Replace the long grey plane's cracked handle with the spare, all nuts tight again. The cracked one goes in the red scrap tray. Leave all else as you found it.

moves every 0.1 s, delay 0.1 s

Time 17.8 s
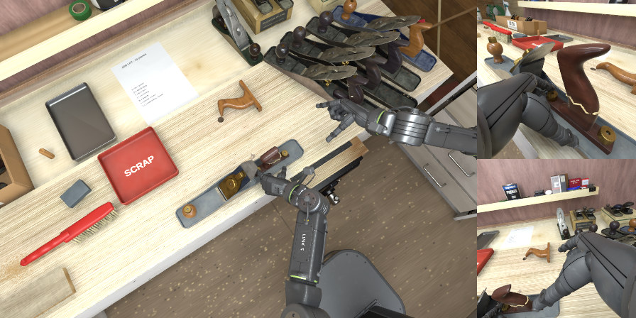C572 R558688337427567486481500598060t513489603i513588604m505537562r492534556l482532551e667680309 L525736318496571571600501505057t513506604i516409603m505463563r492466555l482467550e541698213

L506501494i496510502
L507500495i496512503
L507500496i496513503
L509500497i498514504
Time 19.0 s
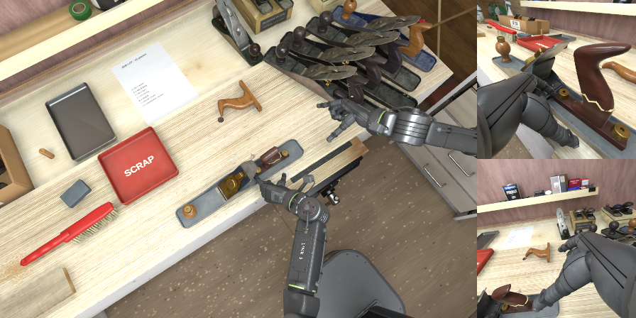C572 R558688337427567486481500598060t513489603i513588604m505537562r492534556l482532551e667680309 L524736313496571571600500505053t513506604i513418606m505463563r492466555l482467550e539699208

L503499524
L512499515
L514499502
L510499492e499501497
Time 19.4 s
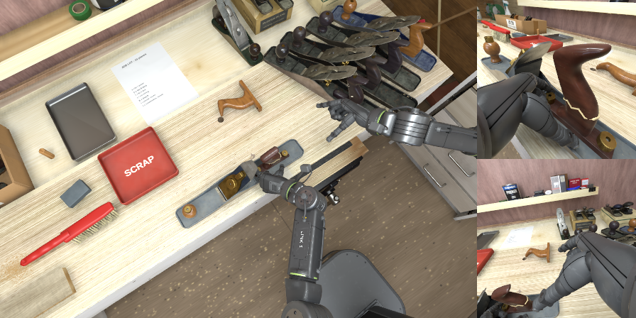C572 R558688337427567486481500598060t513489603i513588604m505537562r492534556l482532551e667680309 L524736320496571570600500505056t513506604i513413604m505463563r492466555l482467550e541697215

L507499490
L505499490i498508502
L505499492i498510503
L506500493i497511503
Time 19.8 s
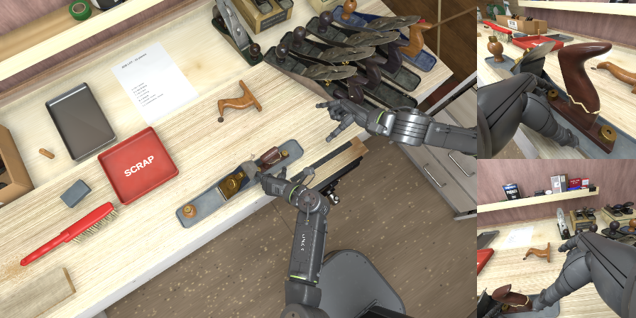C572 R558688337427567486481500598060t513489603i513588604m505537562r492534556l482532551e667680309 L525736317496571571600500505058t513506604i514408603m505463563r492466555l482467550e540698213

L506500495i498512504
L506500496i499513504
L507500496i500514504
L508500497i501515504
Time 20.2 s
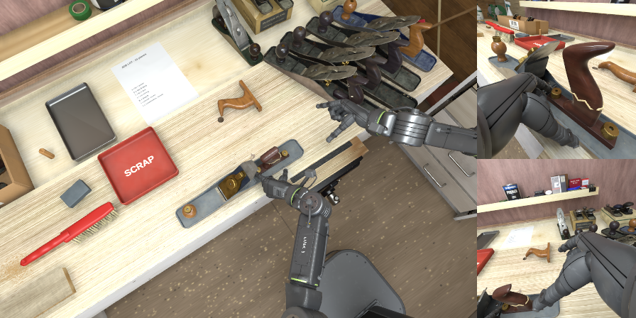C572 R558688337427567486481500598060t513489603i513588604m505537562r492534556l482532551e667680309 L526736316496571571600500506057t513506604i511410603m505463563r492466555l482467550e540698212

L510500497i501516504
L512500494i502515504
L510500490i503513503
L495500489
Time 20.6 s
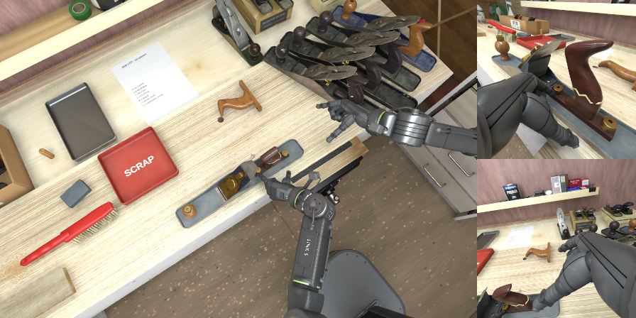C572 R558688337427567486481500598060t513489603i513588604m505537562r492534556l482532551e667680309 L529736314496571571600500506051t513506604i511421606m505463563r492466555l482467550e541699211

L480499490i501495499
L479499493i500490498
Li500490498
hold
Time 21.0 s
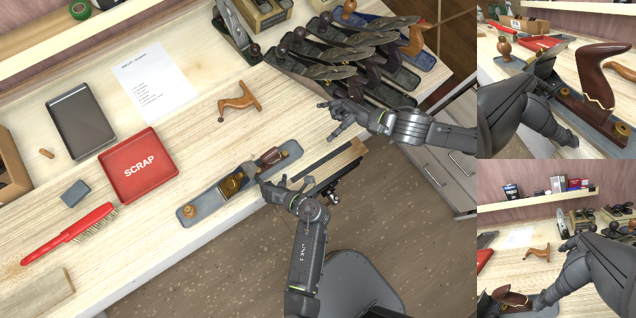C572 R558688337427567486481500598060t513489603i513588604m505537562r492534556l482532551e667680309 L525736311496571570600500505053t513506604i513419606m505463563r492466555l482467550e539699207

hold
L500499499
L500499499
L497499503
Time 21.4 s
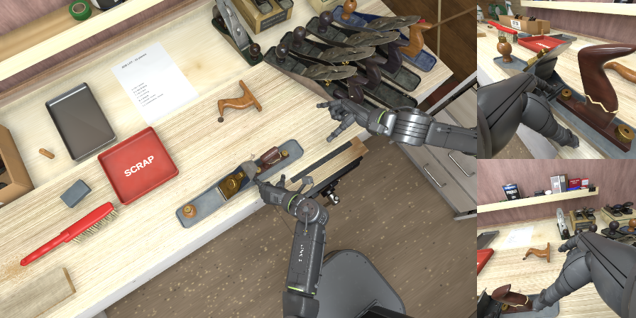C572 R558688337427567486481500598060t513489603i513588604m505537562r492534556l482532551e667680309 L524736311496571571600500505054t513506604i513415605m505463563r492466555l482467550e538699207

L493499511
L494499520e503492522
L501499526
L508499521
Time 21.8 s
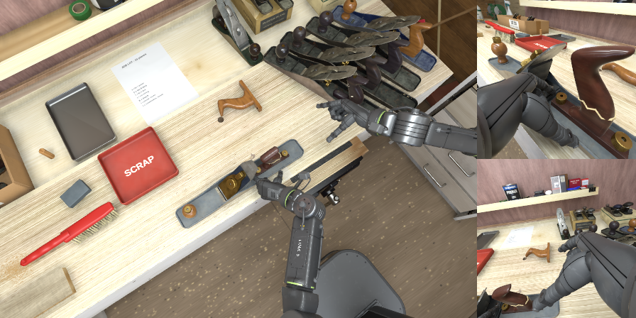C572 R558688337427567486481500598060t513489603i513588604m505537562r492534556l482532551e667680309 L522736316496571571600500505054t513506604i513415605m505463563r492466555l482467550e539698210

L513499508
L512499496
L509499490
L506499490i498506502
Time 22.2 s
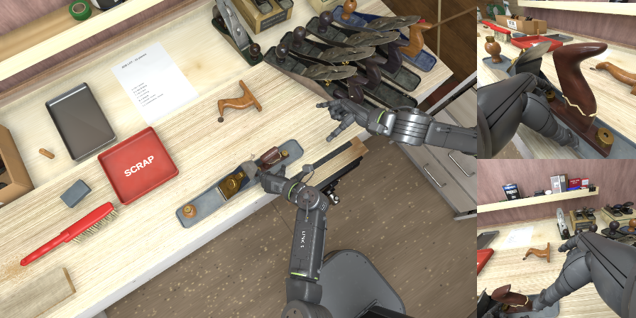C572 R558688337427567486481500598060t513489603i513588604m505537562r492534556l482532551e667680309 L525736319496571570600500505057t513506604i515409603m505463563r492466555l482467550e541697215

L505500491i497509503
L505500492i497511503
L505500494i497513504
L506500495i498514504
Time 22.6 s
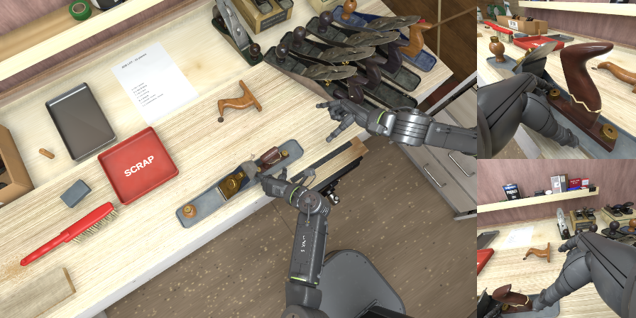C572 R558688337427567486481500598060t513489603i513588604m505537562r492534556l482532551e667680309 L526736316496571570600500505058t513506604i513408603m505463563r492466555l482467550e541698212

L506500496i499514504
L508500497i500515504
L509500498i501516504
L511500496
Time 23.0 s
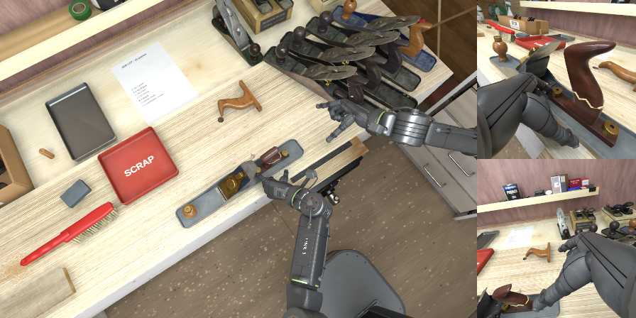C572 R558688337427567486481500598060t513489603i513588604m505537562r492534556l482532551e667680309 L527736315496571570600500506056t513506604i510412604m505463563r492466555l482467550e541699211

L512500492i503515504
L503500489e494500491
L486500489i502500500
L475499496i500491498
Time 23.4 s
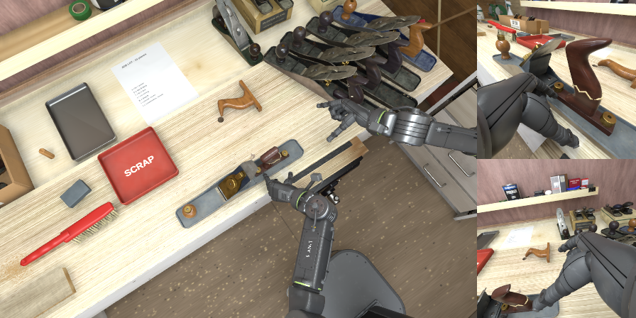C572 R559688337427567486481500598060t513489603i513588604m505537562r492534556l482532551e667680309 L529736313496571570600500505049t513506604i513426608m505463563r492466555l482467550e541700210

L475499507i500490498
L485499517i500491498
L498499525
L508498521
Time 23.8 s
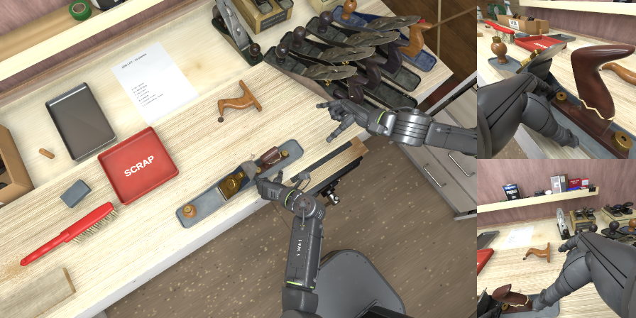C572 R558688337427567486481500598060t513489603i513588604m505537562r492534556l482532551e667680309 L522736316496571571600500505054t513506604i513416606m505463563r492466555l482467550e538698210

L514499508
L513498496
L509500490
L506499490i498507502
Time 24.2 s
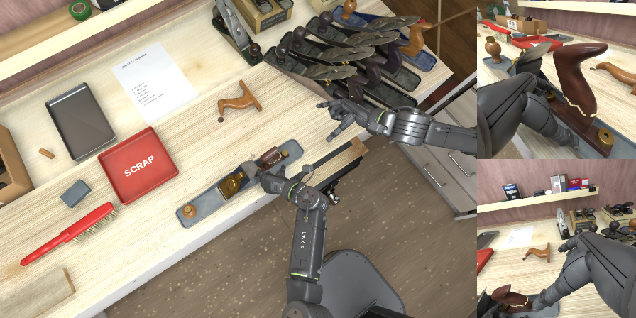C572 R558688337427567486481500598060t513489603i513588604m505537562r492534556l482532551e667680309 L525736319496571570600500505058t513506604i515409603m505463563r492466555l482467550e541697215

L505500491i497509502
L506500493i497510503
L506500494i497512503e498499498
L506500495i498513504
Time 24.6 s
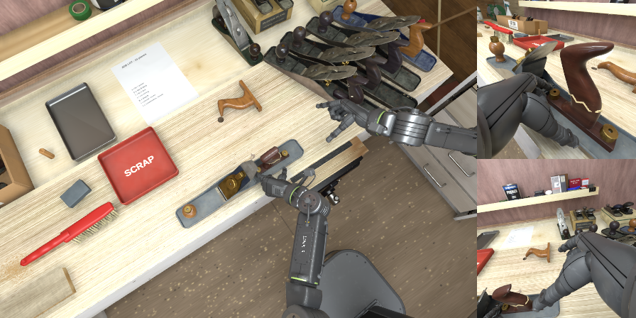C572 R558688337427567486481500598060t513489603i513588604m505537562r492534556l482532551e667680309 L526736317496571571600500505058t513506604i513408603m505463563r492466555l482467550e541698212

L506500496i499514504
L508500497i500515504
L510500498i501515504
L511500496i502516504
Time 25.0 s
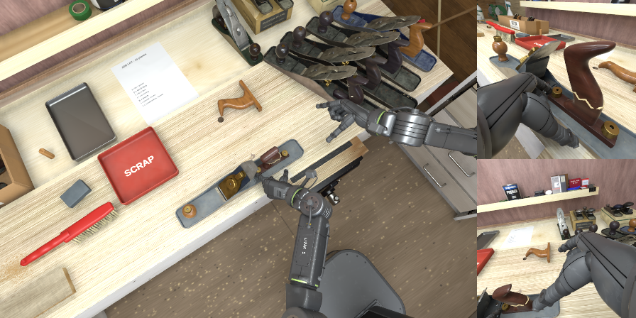C572 R558688337427567486481500598060t513489603i513588604m505537562r492534556l482532551e667680309 L527736315496571571600500506056t513506604i510411603m505463563r492466555l482467550e540698211

L512500491
L503500489i504512503
L487500489i503502501
L476499496i501492498
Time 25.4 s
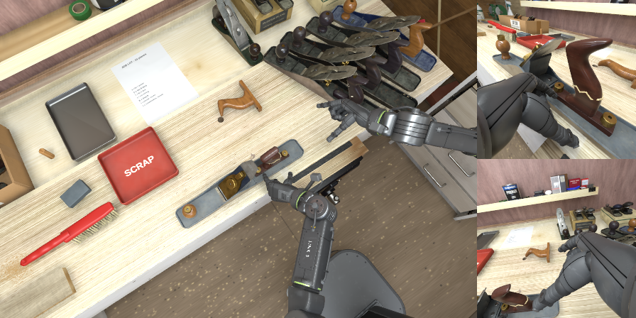C572 R558688337427567486481500598060t513489603i513588604m505537562r492534556l482532551e667680309 L530736313496571571600500505049t513506604i512425607m505463563r492466555l482467550e541700210

L475499507i500490498
L484499517i499493498
L498499524e506491526
L508499520
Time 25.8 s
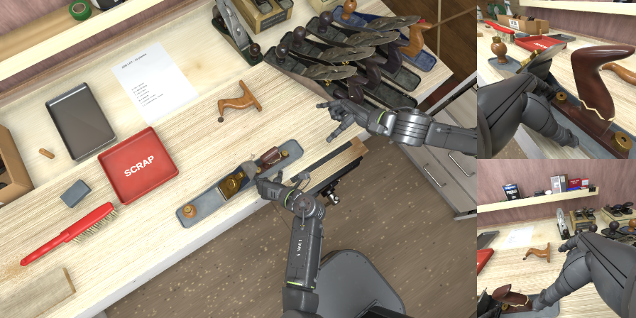C572 R558688337427567486481500598060t513489603i513588604m505537562r492534556l482532551e667680309 L522736316496571571600500505054t513506604i513417606m505463563r492466555l482467550e539698210

L514499508
L514498498
L510500492
L508500491i500506502
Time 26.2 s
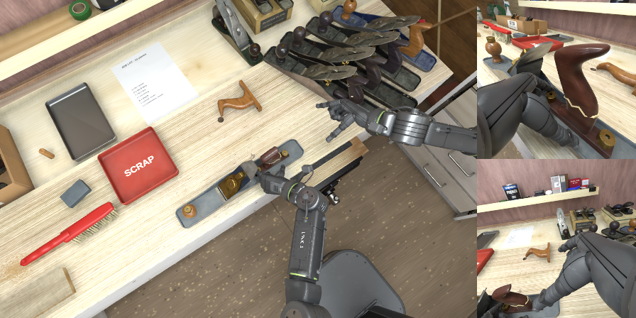C572 R558688337427567486481500598060t513489603i513588604m505537562r492534556l482532551e667680309 L525736319496571571600500505057t513506604i514409603m505463563r492466555l482467550e541697215

L507500491i499508502
L507500493i498510503
L507500494i497511503
L508500496i498512503
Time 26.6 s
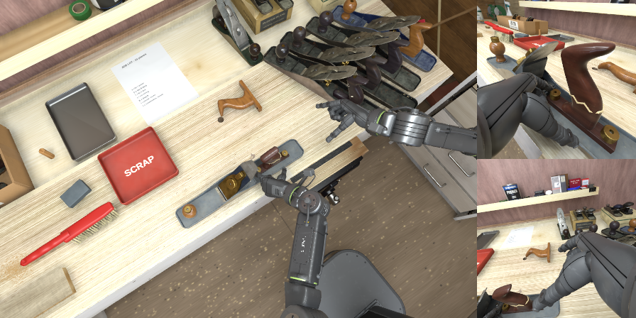C572 R558688337427567486481500598060t513489603i513588604m505537562r492534556l482532551e667680309 L525736317496571571600500505057t513506604i514409603m505463563r492466555l482467550e540698212

L508500497i499512503
L509500498i501512503
L510500499i502512503
L511500497
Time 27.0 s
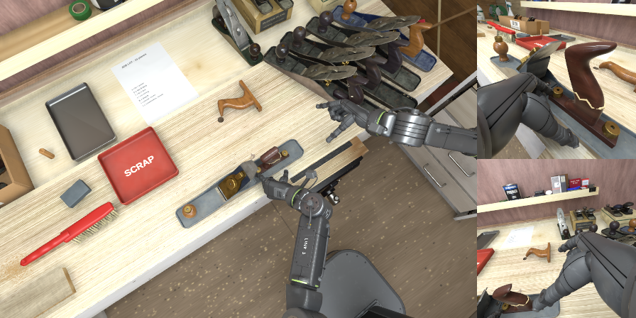C572 R558688336427567486481500598060t513489603i513588604m505537562r492534556l482532551e667680309 L527736315495571570600501506054t513506604i510415605m505463563r492466555l482467550e540699211

L512500493i504508501
L503500490i504505501
L486500488i501493498
L478499490i500489497
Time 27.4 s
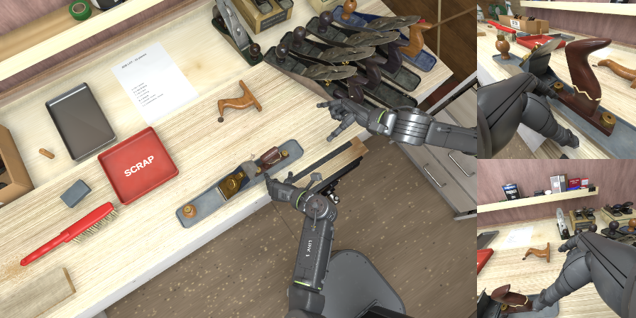C572 R559688337427567486481500598060t513489603i513588604m505537562r492534556l482532551e667680309 L529736313496571570600500505048t513506604i514427608m505463563r492466555l482467550e541700210

L483499494i499489497
hold
hold
hold
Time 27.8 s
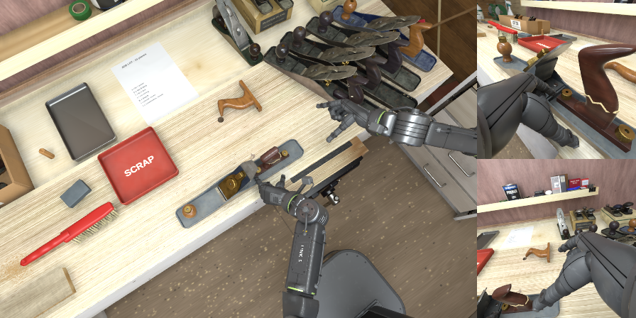C572 R558688337427567486481500598060t513489603i513588604m505537562r492534556l482532551e667680309 L524736311496571571600500505052t513506604i513419606m505463563r492466555l482467550e538699207

Li500496499
L499499500
L495499507e498495510
L492499516e500492518
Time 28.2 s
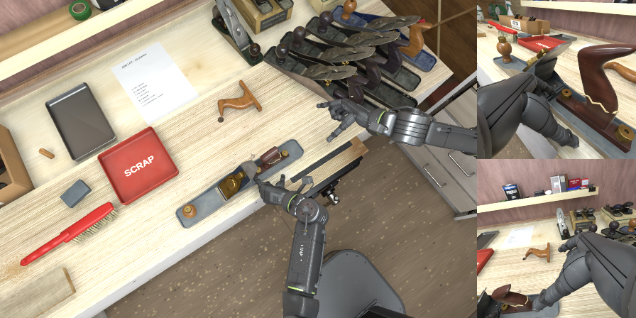C572 R558688337427567486481500598060t513489603i513588604m505537562r492534556l482532551e667680309 L524736312496571571600500505054t513506604i513416606m505463563r492466555l482467550e538699207

L497499523
L504499524
L511499514
L514499502
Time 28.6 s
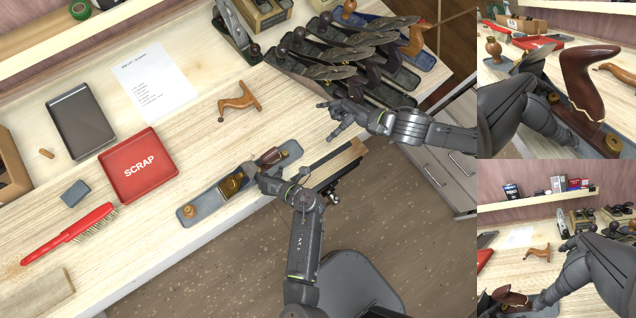C572 R558688337427567486481500598060t513489603i513588604m505537562r492534556l482532551e667680309 L523736319496571570600500505055t513506604i513414605m505463563r492466555l482467550e540697214

L512499493
L508500491
L505500490i498508502
L505500491i497510503
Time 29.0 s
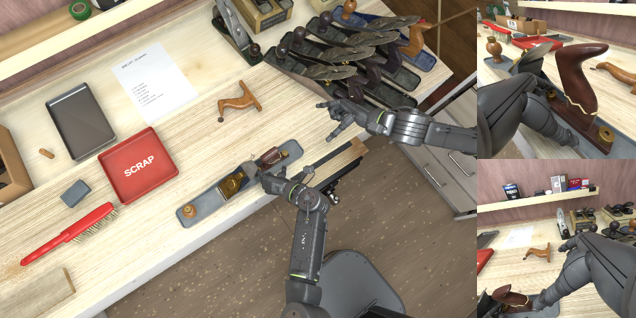C572 R558688337427567486481500598060t513489603i513588604m505537562r492534556l482532551e667680309 L525736318496571571600500505058t513506604i516408603m505463563r492466555l482467550e541698214

L506500493i497512503
L507501495i497513503
L508501496i497513503
L509501497i498513503
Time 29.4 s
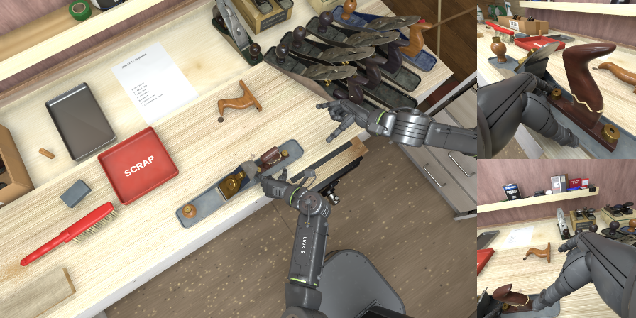C572 R558688337427567486481500598060t513489603i513588604m505537562r492534556l482532551e667680309 L526736316496571571600501505057t513506604i513410603m505463563r492466555l482467550e540698212

L510500498i500513503
L511500499i501512503
L511500495i503510502
L509501491i504506501
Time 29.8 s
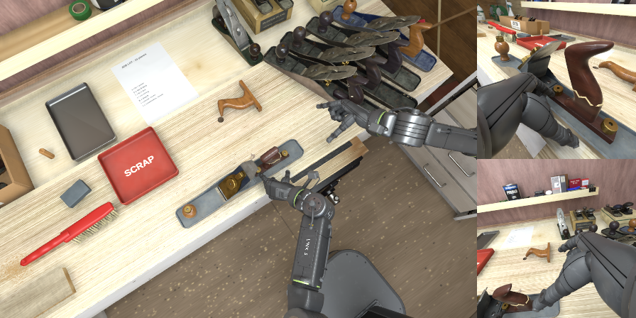C572 R558688336427567486481500598060t513489603i513588604m505537562r492534556l482532551e667680309 L528736315495571570600501506052t513506604i509420606m505463563r492466555l482467550e541699211

L494501488i503497499e491499489
L479499490i501489498e487495491
L474499500i500488497e489491502
L479499512
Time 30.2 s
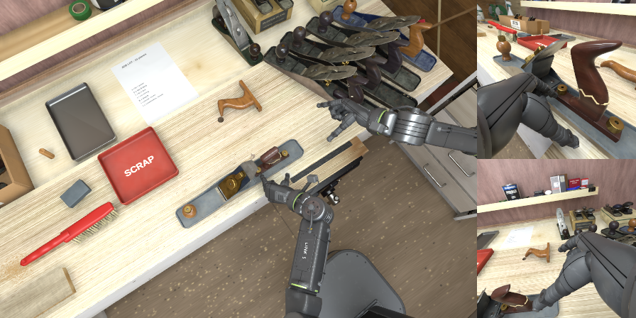C572 R559688337427567486481500598060t513489603i513588604m505537562r492534556l482532551e667680309 L526736312496571571600500505051t513506604i513422607m505463563r492466555l482467550e539699208

L492499522
L503499525
L511499515
L515499503i500498499
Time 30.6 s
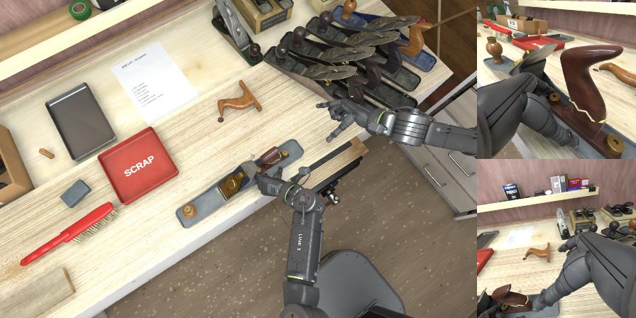C572 R558688337427567486481500598060t513489603i513588604m505537562r492534556l482532551e667680309 L522736319496571570600500505054t513506604i512415605m505463563r492466555l482467550e540697213

L513499494
L510500491
L507500491i498506502
L507501492i497508502
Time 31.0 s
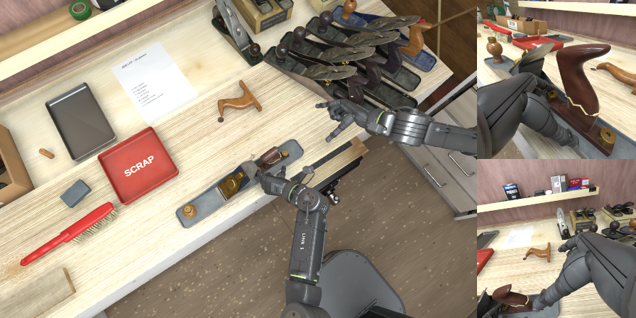C572 R558688337427567486481500598060t513489603i513588604m505537562r492534556l482532551e667680309 L525736318496571571600501505058t513506604i515409603m505463563r492466555l482467550e541697214

L507500494i497510503
L507500495i498512503
L507499496i499513503
L507500496i499515504
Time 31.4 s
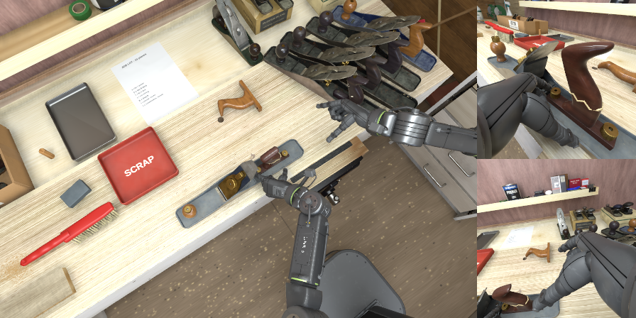C572 R558688337427567486481500598060t513489603i513588604m505537562r492534556l482532551e667680309 L526736316496571570600500505058t513506604i512409603m505463563r492466555l482467550e541698212

L509500497i500515504
L510500497i501516504
L512499494i503515504
L509499490i504513504
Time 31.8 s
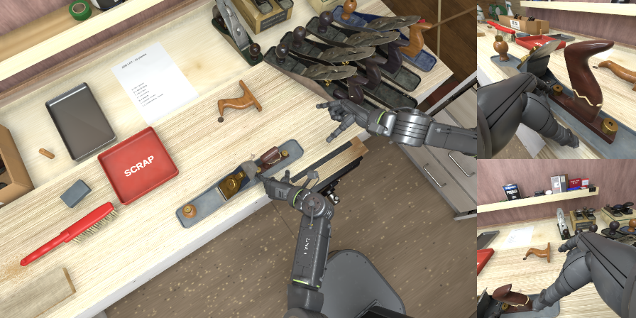C572 R558688337427567486481500598060t513489603i513588604m505537562r492534556l482532551e667680309 L528736315496571570600500506054t513506604i509415604m505463563r492466555l482467550e541699211

L495500489e491499490
L480500491i501495499e486495492
L474499501i500491498
L479499512i500491498
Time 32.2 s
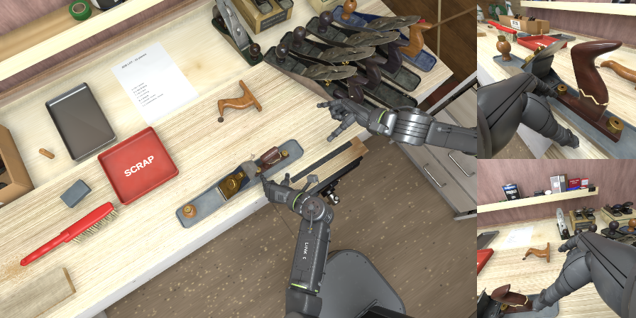C572 R559688337427567486481500598060t513489603i513588604m505537562r492534556l482532551e667680309 L526736312496571571600500505050t513506604i513423607m505463563r492466555l482467550e539699208

L492499522
L503499524
L512499515
L514498502
